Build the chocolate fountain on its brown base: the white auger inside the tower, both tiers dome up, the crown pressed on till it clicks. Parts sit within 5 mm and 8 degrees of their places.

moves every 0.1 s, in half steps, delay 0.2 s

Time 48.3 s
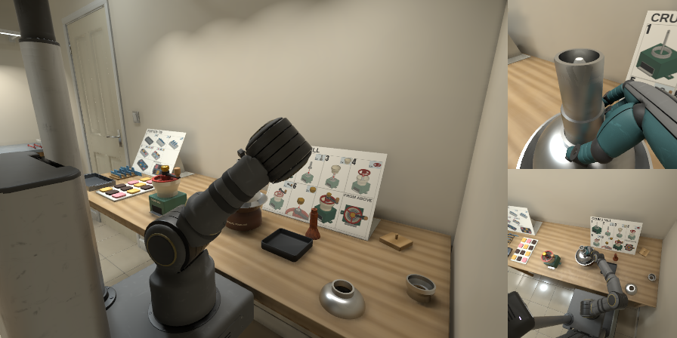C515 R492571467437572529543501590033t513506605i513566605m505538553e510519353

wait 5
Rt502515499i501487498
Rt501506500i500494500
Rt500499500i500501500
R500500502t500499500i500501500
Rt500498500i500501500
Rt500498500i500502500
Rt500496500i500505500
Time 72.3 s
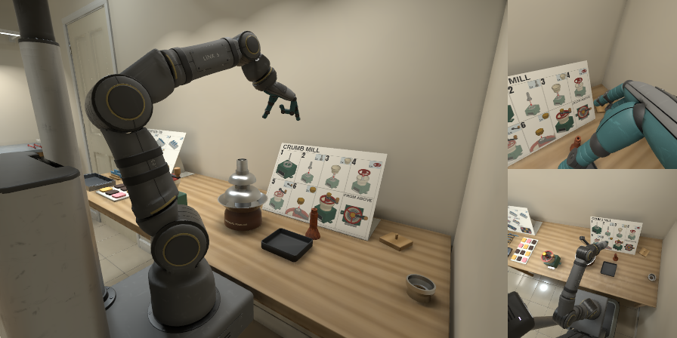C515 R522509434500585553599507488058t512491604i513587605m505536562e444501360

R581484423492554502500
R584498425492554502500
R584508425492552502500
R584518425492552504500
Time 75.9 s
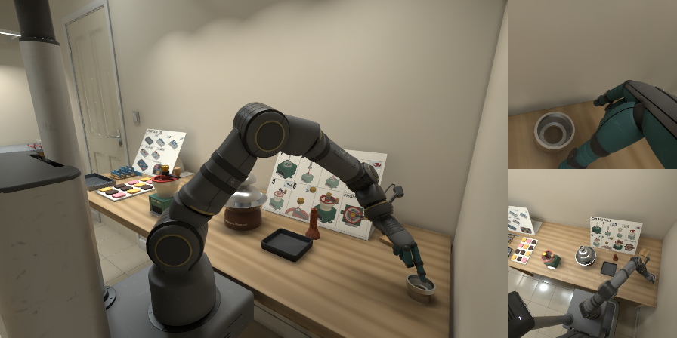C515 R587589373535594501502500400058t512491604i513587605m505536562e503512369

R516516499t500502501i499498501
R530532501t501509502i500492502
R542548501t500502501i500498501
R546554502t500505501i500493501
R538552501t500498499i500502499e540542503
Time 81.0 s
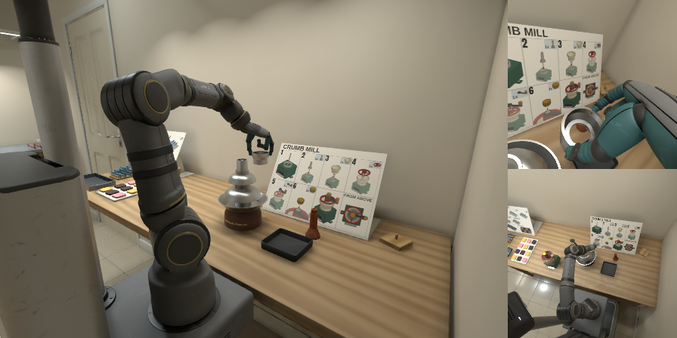C515 R502538455504594535599500489034t513507605i513570605m505537553e451499364

R440498556
R463502533
hold
R494500506
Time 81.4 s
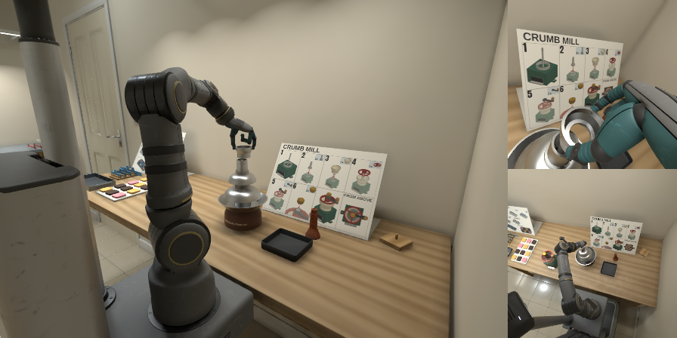C515 R491537465501593536600501495034t513507605i513570605m505537553e459499369

hold
hold
hold
hold
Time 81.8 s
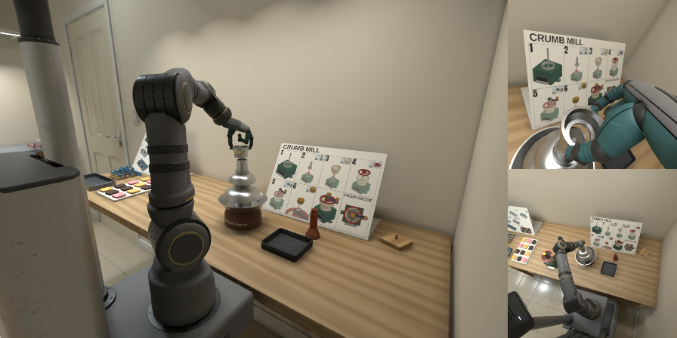C515 R490537466501593536600501495034t513507605i513570605m505537553e459499370

hold
R504500500
hold
R504502498
hold
R504500498
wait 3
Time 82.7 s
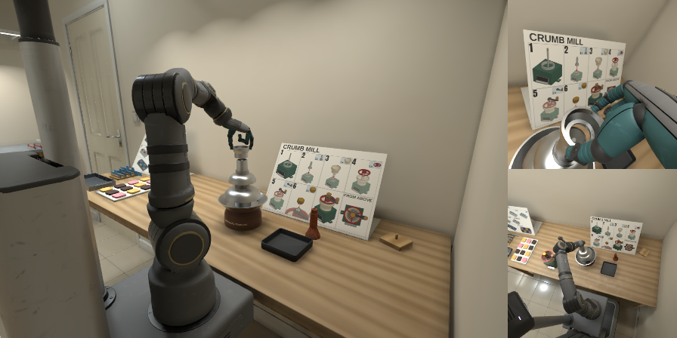C515 R490537466501593536600501495034t513507605i513570605m505537553e459499369

R502502502
R504506502
R504510504
R506512504498500500500
R504514502
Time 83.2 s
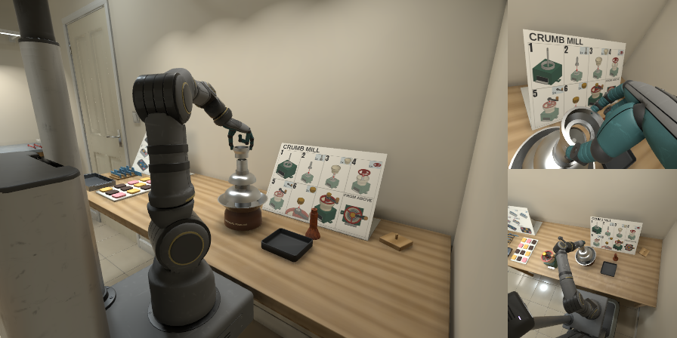C515 R490538466501593536600501495034t513507605i513570605m505537553e459499370

R504514502
R502516500
R502516500
R502516500
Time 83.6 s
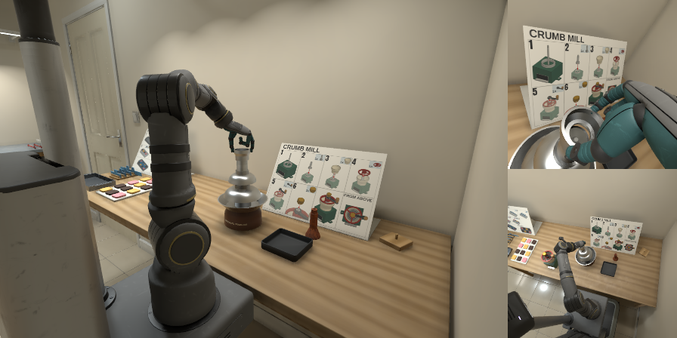C515 R491540467501594535600501495034t513507605i513570605m505537553e460499370

R502514500
R502512500
R502512500
R502512500
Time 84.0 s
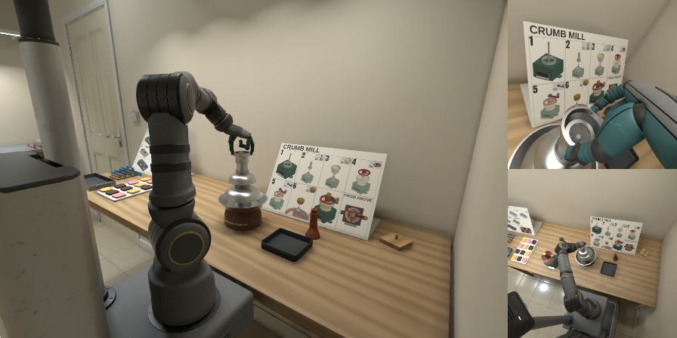C515 R491543467501594535600501495034t513507605i513570605m505537553e461499370

R502514500
hold
R504510500
R504504500
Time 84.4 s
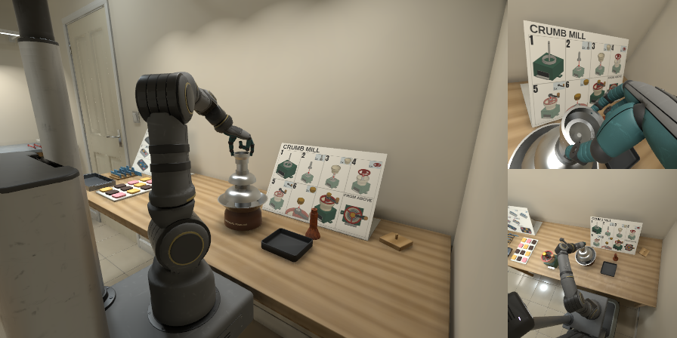C515 R491543467501593536600500496034t514507605i513570605m505537553e460499370

R504502500
R504498502
R504496500
hold
R502498500
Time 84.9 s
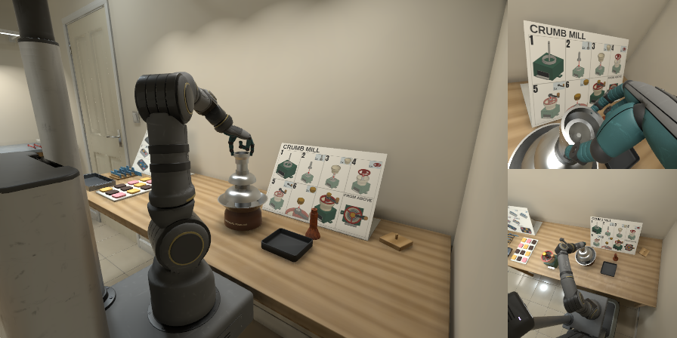C515 R491543467501594535600500496034t514507605i513570605m505537553e460499370

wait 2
Rt500520497i501480497
Rt500503500i500497500
Rt500499500i500501500
Rt500499500i500502500
Rt500499500i500502500
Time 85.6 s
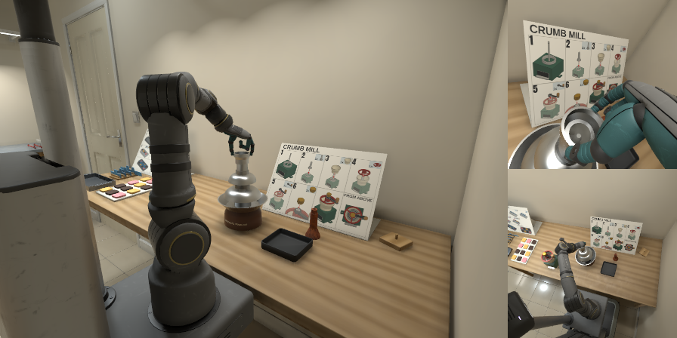C515 R491543467501594535600501495038t514504605i513572605m505537553e461499370

Rt500498500i500502500
Rt500494500i501507500m500499503
Rt499493500i500508500m500499506
Rt499495500i500506500m500499506
Rm500500505
Rt500501500m500500504
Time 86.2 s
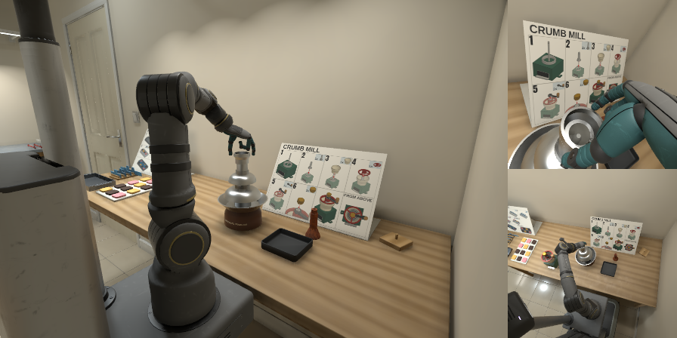C515 R491543467501594535600501495049t513497605i513580605m505536558e460499370

Rt500501500
Rm500500502
hold
hold
R502482494t500496500i500505500
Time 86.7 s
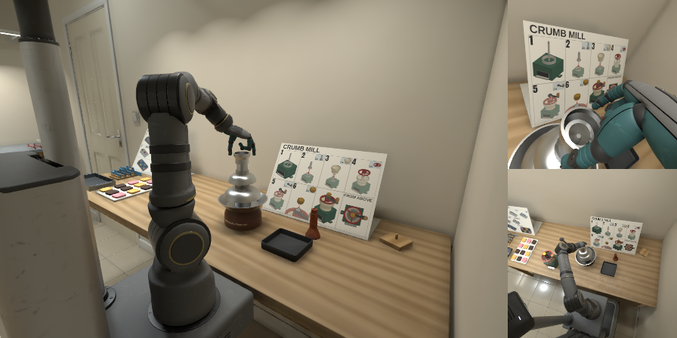C515 R491543467501594535600501495048t513498605i513581605m505536562e460499370

R502464486t500493499i500507499
R501442470
R500430454
R500424440
R500426432
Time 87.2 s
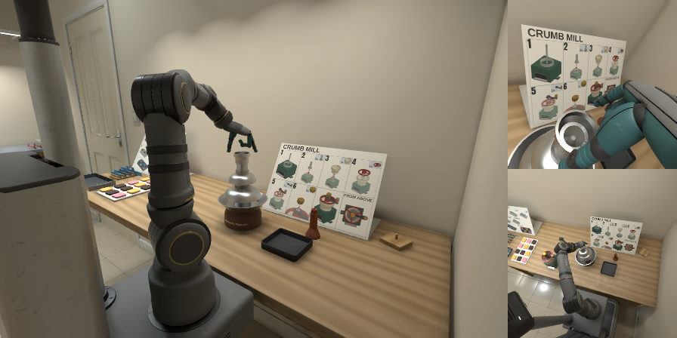C515 R491539465501594535600501495056t513492604i513586605m505536562e458499369

R500438438
R500454450
R501472470
hold
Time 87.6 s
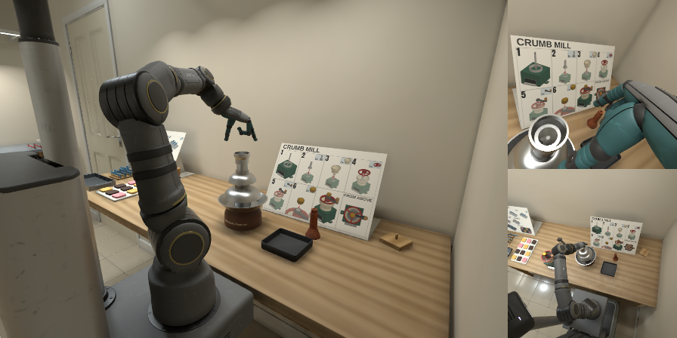C515 R490526454501593535600501496058t513491604i513586605m505536562e447500361

hold
hold
hold
hold
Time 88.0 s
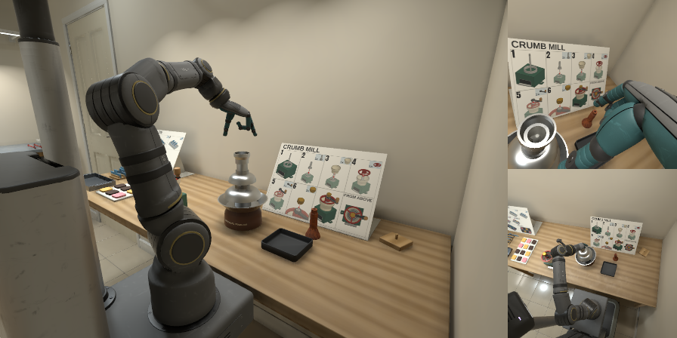C515 R490524452501594535600501496058t513491604i513586605m505536562e446500360

hold
hold
hold
hold
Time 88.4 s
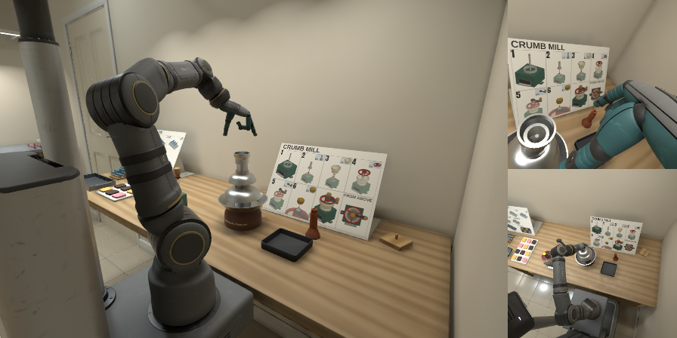C515 R490524452501594535600501496058t513491604i513586605m505536562e446500360

hold
hold
hold
hold
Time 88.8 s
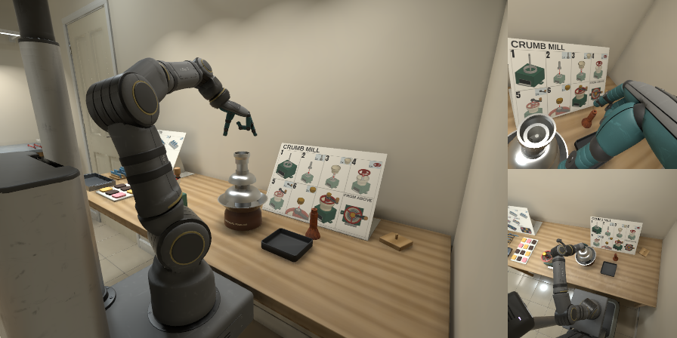C515 R490524452501594535600501495058t513491604i513586605m505536562e446500360

done
